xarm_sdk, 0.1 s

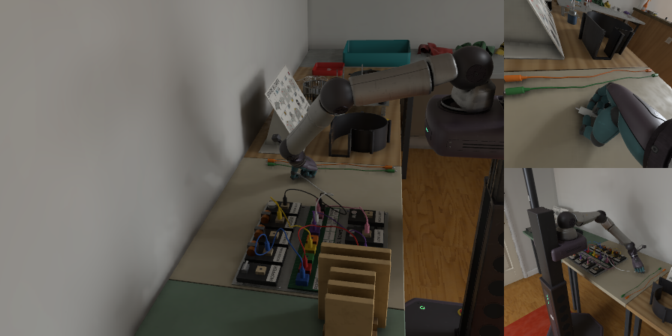R 571 -246 -4, 27 -21 -94, -61 -79 1, 3, tips 18 33 106, 18 59 108, 6 43 74, -10 40 66, -22 39 59. Base. Camera 279 1360 885, 25 -85 -46, -97 -25 -6
arm.set_servo_cartesian([570.9, -245.5, -3.7, 179.7, -20.1, -37.4])
arm.set_gripper_position(27)
arm.move_thumb(17.8, 33.0, 106.5)
arm.move_index(18.3, 58.6, 108.3)
arm.move_middle(5.9, 43.3, 74.1)
arm.move_ring(-10.0, 40.2, 66.1)
arm.move_little(-21.6, 39.4, 59.3)
base.move(0.0, 0.0, 0.0)

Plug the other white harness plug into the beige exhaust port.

arm.set_servo_cartesian([571.9, -246.1, -4.4, 179.7, -20.1, -37.4])
arm.set_gripper_position(0)
arm.move_thumb(17.8, 38.9, 103.5)
arm.move_index(19.3, 51.6, 104.3)
arm.move_middle(5.8, 43.3, 71.3)
arm.move_ring(-9.9, 40.2, 63.1)
arm.move_little(-20.6, 39.4, 57.3)
base.move(0.1, 0.0, 0.0)
